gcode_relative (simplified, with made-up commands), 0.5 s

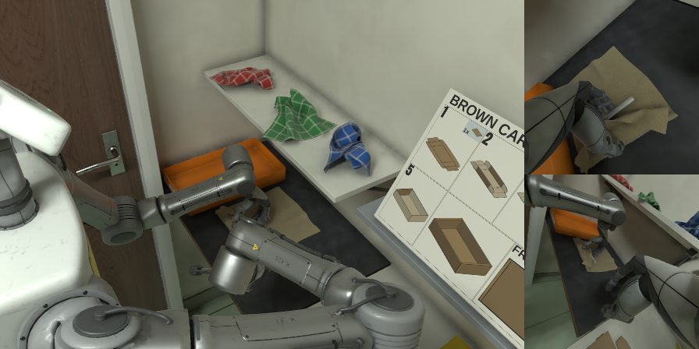R 456 46 164, 11 8 -99, 76 63 14, 26, tips 15 29 135, 25 71 135, 7 71 135, -11 72 132. L 597 322 32, -41 1 -91, -91 2 41, 64, tips 12 -11 134, 25 -91 135, 7 -91 136, -11 -91 131. Base. Camera 96 -624 1108, 39 67 -64, 86 -51 -1

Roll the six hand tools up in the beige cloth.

T1 G91 G1 X0.0 Y0.0 Z0.0 A0.0 B0.0 C0.0 S25.7
T2 G91 G1 X-18.9 Y-0.5 Z0.0 A0.0 B0.0 C0.0 S64.0
